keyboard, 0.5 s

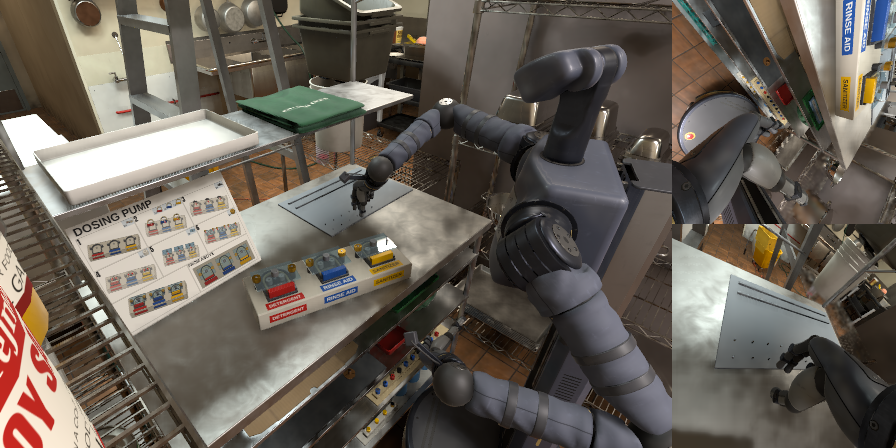R 69 685 1110, -5 100 -1, -26 0 97, 30, tips 15 24 124, 24 69 126, 6 70 126, -10 40 66, -21 39 59. L 245 719 616, 52 5 85, 46 -86 -23, 96, tips 15 12 123, 21 -106 124, 4 -106 125, -13 -107 122, -28 -104 102. Base. Camera 771, -1 56 83, 100 1 0

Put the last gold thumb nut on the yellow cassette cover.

R> d18 f24 w112 i1 q7 l2
